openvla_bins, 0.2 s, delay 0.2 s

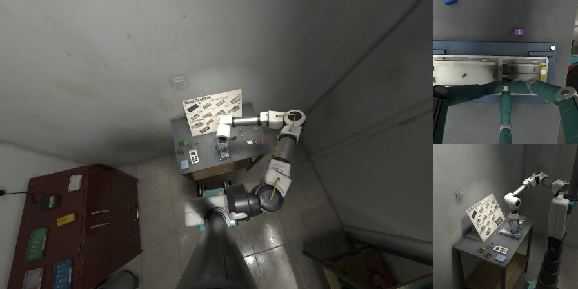R 39 39 1090, 1 36 93, -25 90 -34, 5, tips 0 -9 200, 7 4 200, -8 4 199. Base. Camera 1073, 0 -36 -93

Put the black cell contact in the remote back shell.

128 128 129 128 130 129 0 128 128 128 128 128 128 128 128 128 128 128 128
